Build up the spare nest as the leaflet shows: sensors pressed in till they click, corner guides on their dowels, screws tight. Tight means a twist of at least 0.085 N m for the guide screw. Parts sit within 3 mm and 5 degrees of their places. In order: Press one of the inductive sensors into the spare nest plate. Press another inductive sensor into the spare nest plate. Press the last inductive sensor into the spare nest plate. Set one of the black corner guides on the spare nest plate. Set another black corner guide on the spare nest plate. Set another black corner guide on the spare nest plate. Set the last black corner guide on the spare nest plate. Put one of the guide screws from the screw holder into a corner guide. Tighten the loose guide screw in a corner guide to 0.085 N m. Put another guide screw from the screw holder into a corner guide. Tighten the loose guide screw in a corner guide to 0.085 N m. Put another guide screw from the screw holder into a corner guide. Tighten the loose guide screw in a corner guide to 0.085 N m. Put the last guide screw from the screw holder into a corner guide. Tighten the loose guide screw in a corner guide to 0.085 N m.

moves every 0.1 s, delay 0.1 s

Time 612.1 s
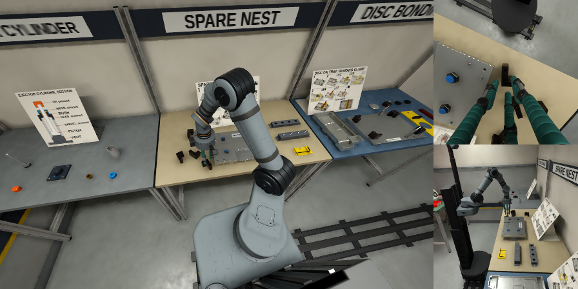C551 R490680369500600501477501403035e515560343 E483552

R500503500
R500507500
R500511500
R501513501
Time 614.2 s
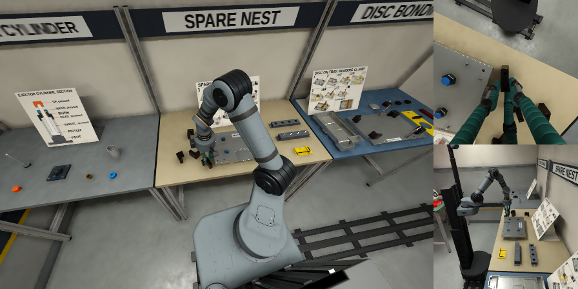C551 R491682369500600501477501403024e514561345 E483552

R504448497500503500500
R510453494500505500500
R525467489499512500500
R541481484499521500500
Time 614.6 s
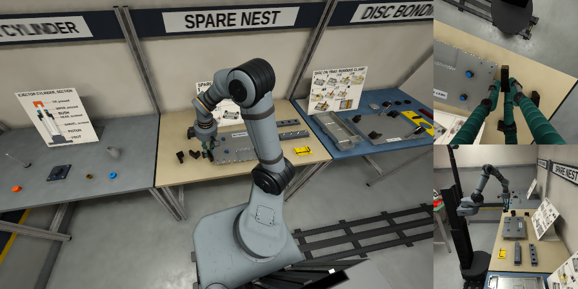C551 R494661368499600502471501404024e524551335 E483552

R554492481499528500500
R562497482499532500500
R565499486499534500500
R565499492499535499500
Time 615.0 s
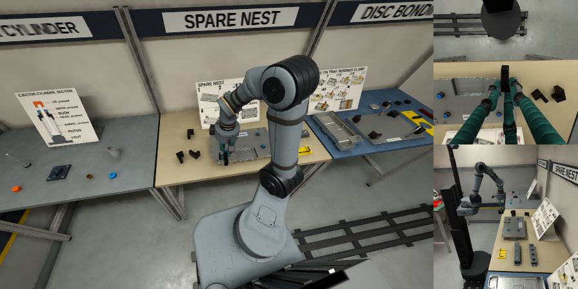C551 R518659360499600501433500426024e541545325 E483552

R563499498499535499500
R562499504499535499500
R561499511499535499500e528503499
R560499516500535499500
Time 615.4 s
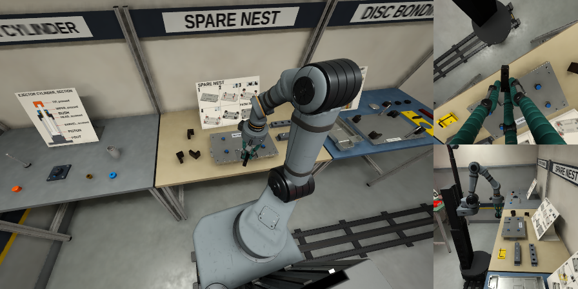C551 R542659359499600501407499464024e555543319 E483552

R559499522500535499500
R558499529501534499500
R556499534501533499500
R552500536501532499500
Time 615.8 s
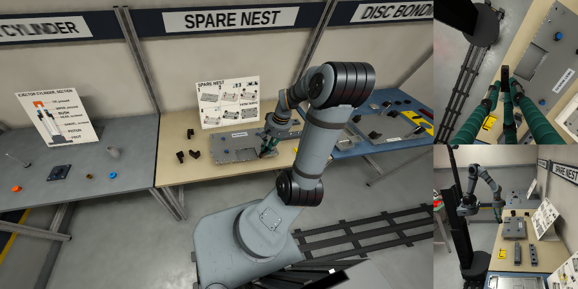C551 R571658370499600500403499523024e567546324 E483552

R542502533500526499500
R530505527501519499500
R516514517501511499500
R506522508501504499500
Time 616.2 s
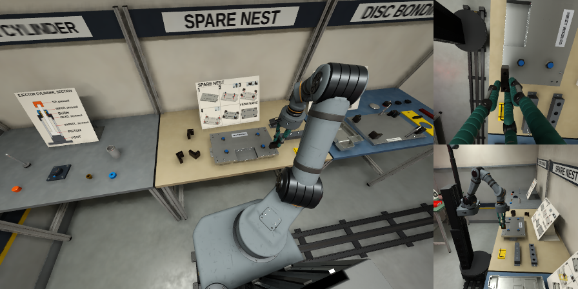C551 R588661382499600500417499556024e575552335 E483552

R501520503501501499500
R499514502
R499506501
hold
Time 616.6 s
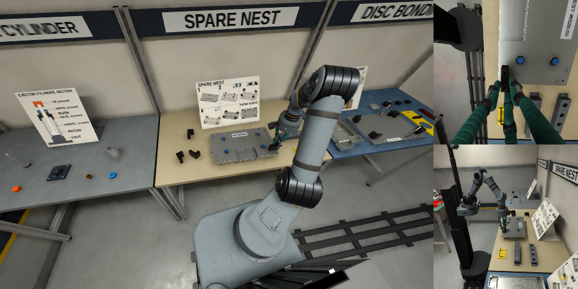C551 R589669383500600500418500557024e576555341 E483552

hold
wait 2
R500500499
R501501497
R502502496
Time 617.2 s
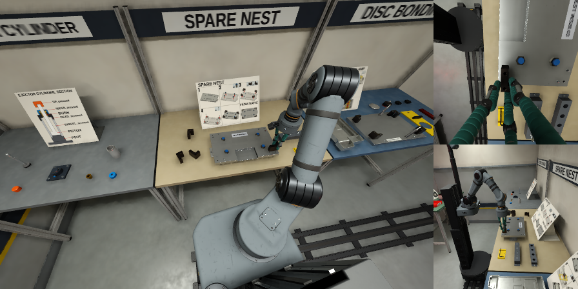C551 R589669383500600501418500557024e576556341 E483552

R502503497
R500504498
R500504499
R500504499
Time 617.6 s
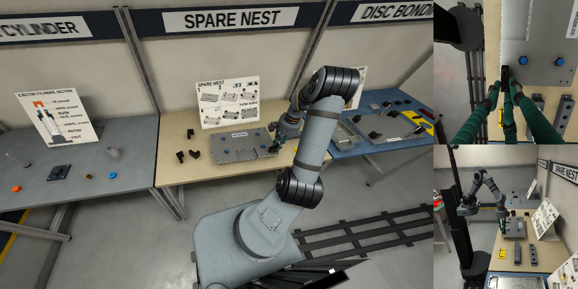C551 R589671382500600501418500557024e577556341 E483552

R500505499
R500505500
R500504500
R500503500
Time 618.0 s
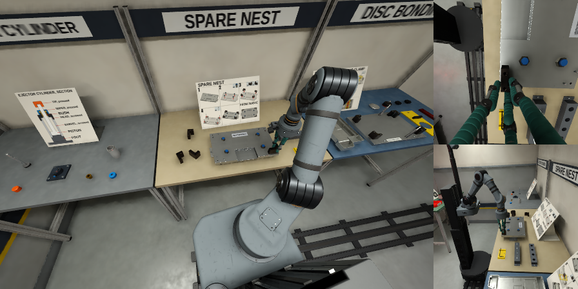C551 R589674382500600501418500557024e578557343 E483552

hold
R500501500500500500500
hold
hold
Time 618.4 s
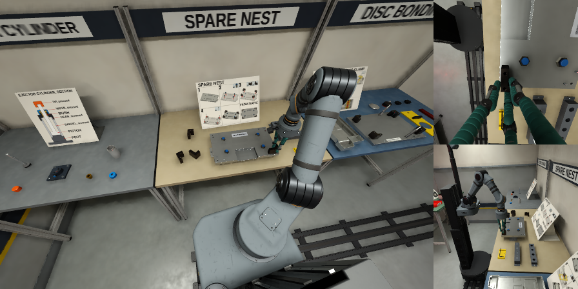C551 R589674382501600500418500557024e577558343 E483552

R500499500
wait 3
R500500500500500500521
hold
hold
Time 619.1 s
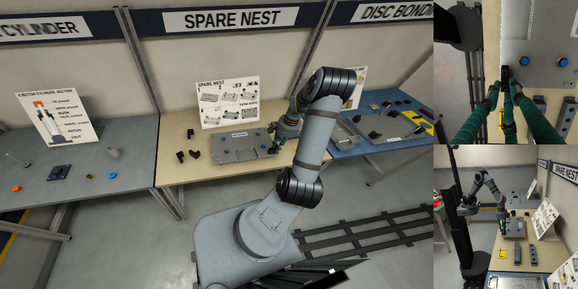C551 R589674382501600500418500557025e577558343 E483552

hold
hold
hold
hold
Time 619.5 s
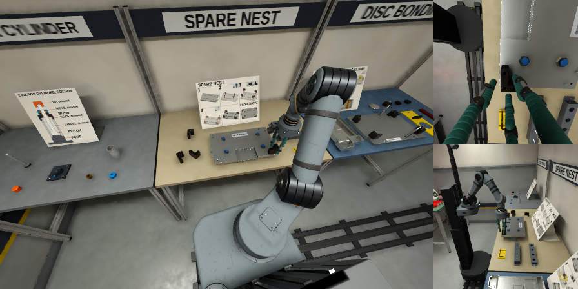C551 R589674382500600500418500557045e577558343 E483552

hold
R500494500
R500486500
R499476500
R496470499500499500500
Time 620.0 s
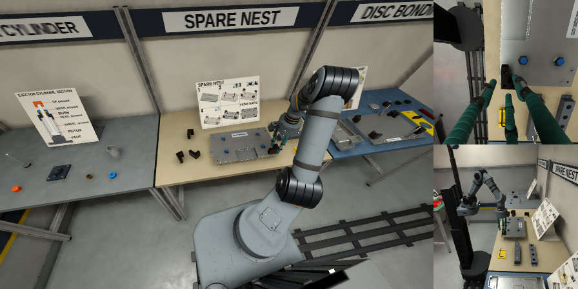C551 R589670382500600500418500557045e577556342 E483552

R487477499500496500500
R476488500499493500500
R460496500499488500500
R447500499500485500500
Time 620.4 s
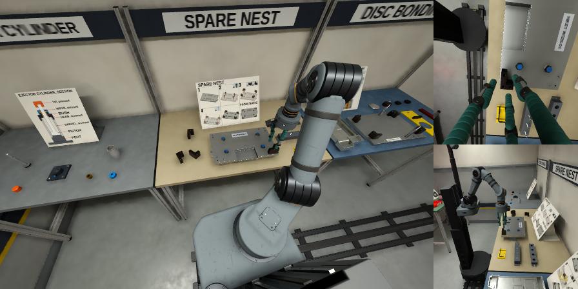C551 R584661382500600501415500553045e572552337 E483552

R439501498500483500500
R436500498499481500500
R436500498499480500500
R436501499500481501500
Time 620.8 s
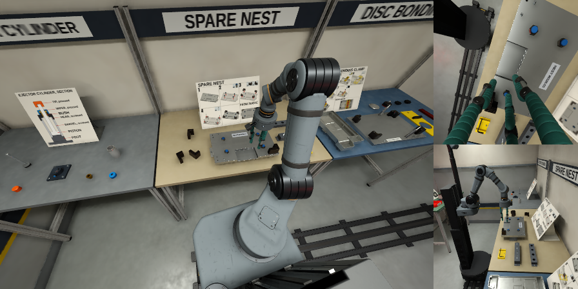C551 R555661382501600501403501525045e559549337 E483552

R436501498500481501500
R435500498499481501500
R435500498499481501500
R436501498500481500500
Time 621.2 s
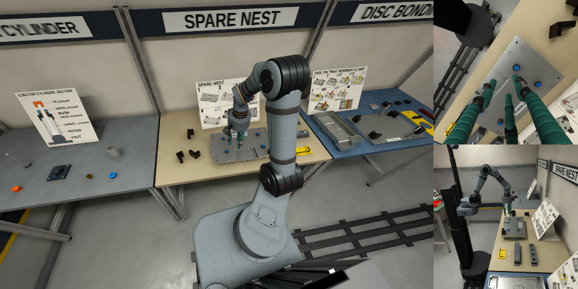C551 R526662381501600500400501496045e543549339 E483552

R436500498500481500500
R435500498500481501500
R435500499500480501500e464511506
R436501499500481501500
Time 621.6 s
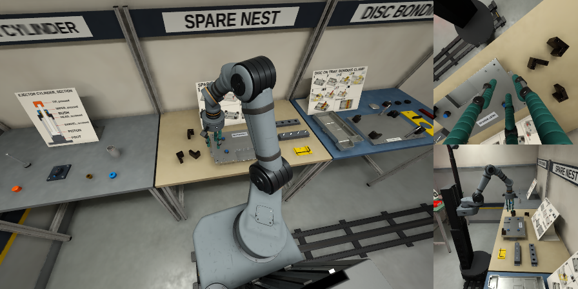C551 R498662380501600500405501467045e526552342 E483552

R437503498500481501500
R436507498500481501500
R437517499500481501500
R440527499500482501500
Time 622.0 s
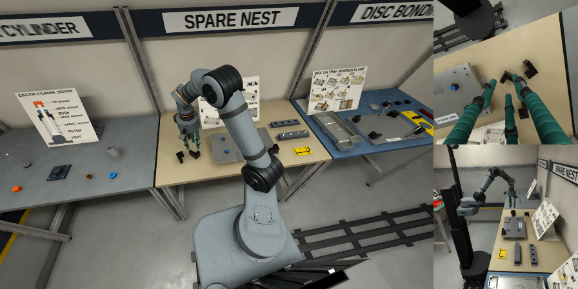C551 R470664380501600500419501441045e507558345 E483552

R451533500501486501500
R464534500501489501500
R480526500501494501500
R491516501501497502500
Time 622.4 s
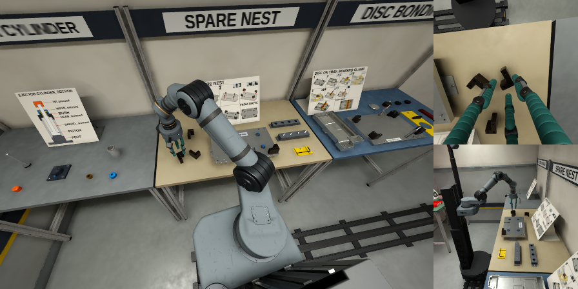C551 R452677379502600499432501427045e488571348 E483552

R498507501
hold
hold
hold
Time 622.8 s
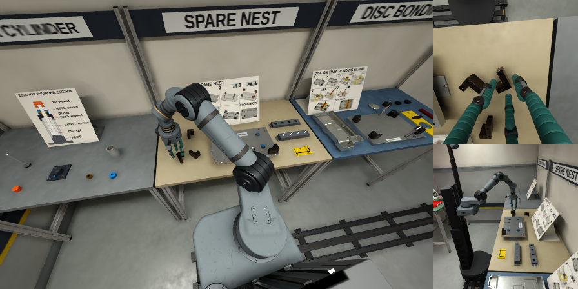C551 R449681379500600500434500425045e486574349 E483552

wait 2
R500503502
R500506503500501500500
R499511505
R499515505500502500500
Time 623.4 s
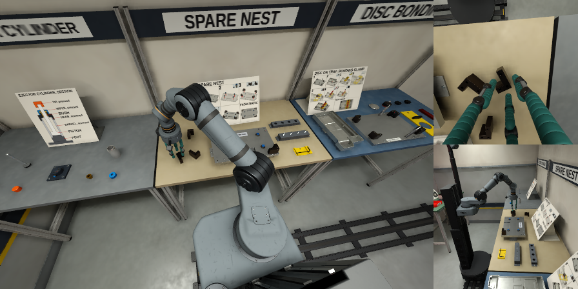C551 R449682380500600500433500426045e486574349 E483552

R500517503
R500516502
R500511501
R500507500
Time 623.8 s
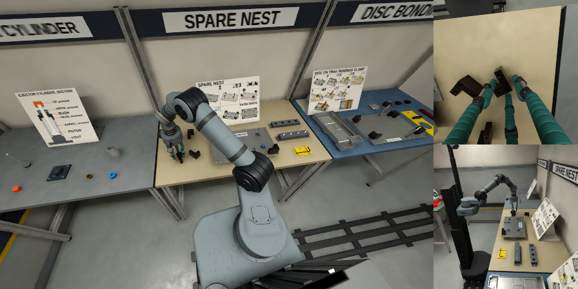C551 R449689381500600500432500427045e484579352 E483552

hold
R500501500
hold
hold
R500500500501500500460
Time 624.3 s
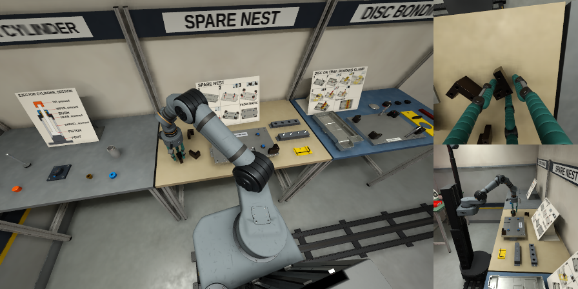C551 R449691381500600500432500427045e483580352 E483552

R500500500501500500460
R500500500500500500460
R501500500500500500460
R500500500
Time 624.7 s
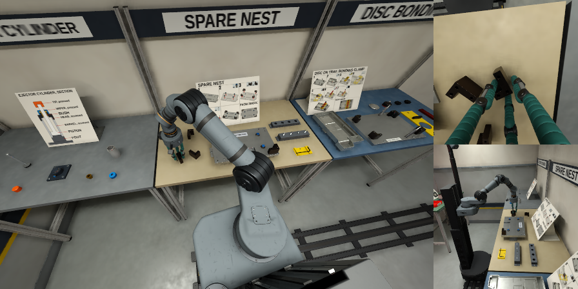C551 R449691382500600501432501427034e483580352 E483552

hold
hold
hold
hold
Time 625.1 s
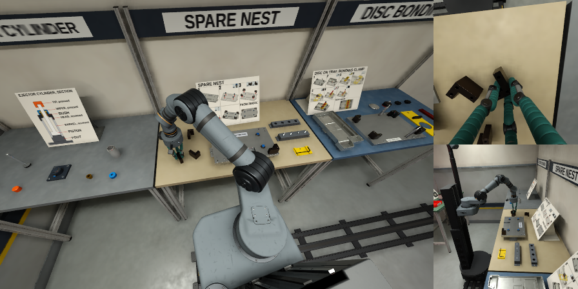C551 R449691381500600501432501427024e483580352 E483552

hold
R500493500
R501485500
R507471498499496500500
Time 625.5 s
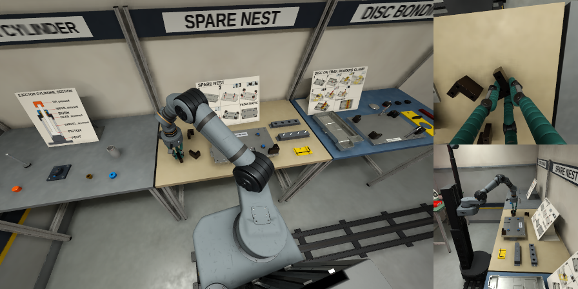C551 R449689381500600501432501427024e484579351 E483552

R515459496499491500500
R527457494500484500500
R539463492500478500500
R550476490499472499500
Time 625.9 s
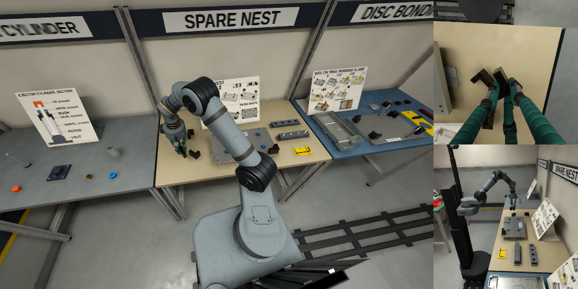C551 R455675380499600501443501418024e492568348 E483552

R557487488499467499500
R560495487499465499500
R560498487499465499500
R558499488499466499500
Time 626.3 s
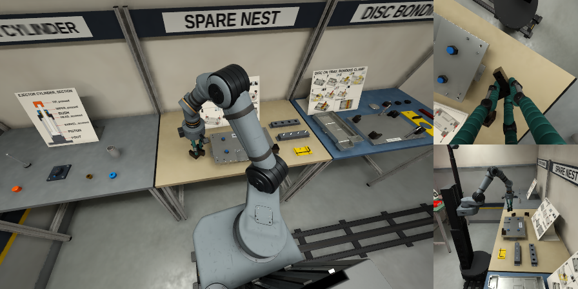C551 R482669374499600501493501400024e511557342 E483552

R554500489499469498500
R543503491500475498500
R531506493500481499500
R518508496499489499500
